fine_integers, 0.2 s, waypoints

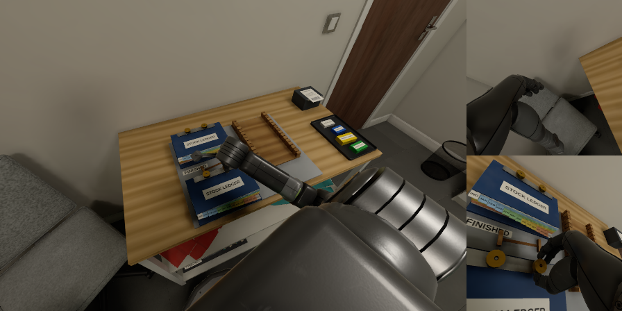R 408 -294 84, -1 0 -100, 83 -55 0, 24, tips 15 26 124, 25 66 125, 7 65 125, -10 43 56, -22 42 51. L 525 174 441, 0 0 -100, -100 0 0, 96, tips 15 12 123, 21 -106 124, 4 -106 125, -13 -107 122, -28 -104 102. Base. Head -38 50. Camera 53 -47 663, 50 -40 -77, -62 -79 0
40767,-29448,8430,27684,14841,-105,2400,1516,2645,12431,2474,6624,12525,657,6465,12485,-1008,4278,5597,-2197,4184,5066,52453,17382,44078,22218,-22200,8,9600,1509,1200,12309,2107,-10566,12423,400,-10620,12530,-1251,-10689,12154,-2812,-10439,10221,0,0,0,-6642,8732

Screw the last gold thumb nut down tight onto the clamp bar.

40776,-29424,8412,22695,21715,-48,2768,1503,2504,12431,2476,6824,12526,655,6648,12487,-1038,4215,5626,-2159,4186,5057,52425,17267,44113,22218,-22203,-3,9600,1509,1200,12309,2107,-10566,12423,400,-10620,12530,-1251,-10689,12154,-2812,-10439,10221,6,7,3,-6636,8728
